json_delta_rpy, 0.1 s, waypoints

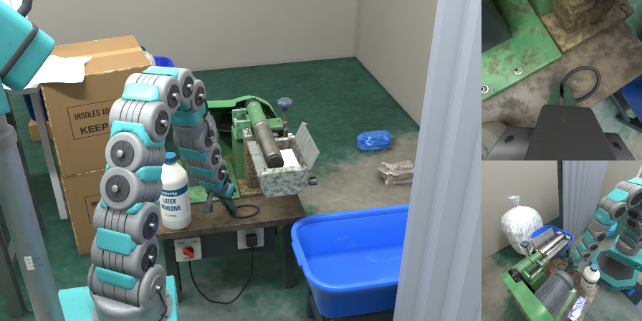R 502 -285 375, 39 -28 -88, -59 -81 0, 7. Camera -925 -144 1401, 85 -11 -51, -15 -99 -4

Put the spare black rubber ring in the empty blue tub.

{"arm": {"position": {"x": -6.1, "y": 4.1, "z": 11.8}, "rotation": {"roll": 0.2, "pitch": 0.3, "yaw": 0.0}, "grip": 0.00}}
